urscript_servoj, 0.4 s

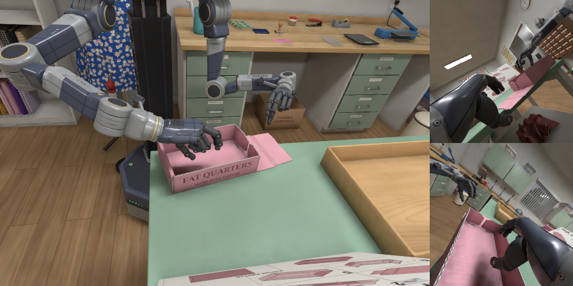R joints 37 77 -91 68 -38 45 105, 586 -30 875, 13 49 -86, 23 83 51, 57, tips 15 11 125, 24 83 126, 7 83 125, -10 40 66, -22 39 59. L joints 17 14 35 90 83 -98 -78, 467 271 841, 55 -57 -61, -42 44 -79, 57, tips 15 -10 125, 24 -82 125, 7 -83 125, -10 -40 66, -21 -39 60. Torso joints 470. Base. Camera 1032 -237 1310, -68 36 -64, 41 91 8
servoj([0.6497, 1.3391, -1.5836, 1.1855, -0.6676, 0.7866, 1.8402]) # right
rq_move(104) # right
set_thumb([0.015, 0.011, 0.125]) # right
set_index([0.024, 0.083, 0.126]) # right
set_middle([0.007, 0.083, 0.125]) # right
set_ring([-0.010, 0.040, 0.066]) # right
set_little([-0.022, 0.039, 0.059]) # right
servoj([0.2984, 0.2521, 0.6038, 1.5768, 1.4475, -1.7167, -1.3649]) # left
rq_move(104) # left
set_thumb([0.015, -0.010, 0.125]) # left
set_index([0.024, -0.082, 0.125]) # left
set_middle([0.007, -0.083, 0.125]) # left
set_ring([-0.010, -0.040, 0.066]) # left
set_little([-0.021, -0.039, 0.060]) # left
set_torso([0.470])
set_base([0.000, 0.000, 0.0000])

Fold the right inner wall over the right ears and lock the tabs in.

servoj([0.6161, 1.2234, -1.6020, 1.1170, -0.6829, 0.7647, 1.7307]) # right
rq_move(105) # right
set_thumb([0.015, 0.011, 0.124]) # right
set_little([-0.021, 0.039, 0.059]) # right
servoj([0.3157, 0.1806, 0.6309, 1.3440, 1.4919, -1.6789, -1.6460]) # left
rq_move(105) # left
set_thumb([0.015, -0.011, 0.125]) # left
set_base([0.000, 0.000, -0.0005])
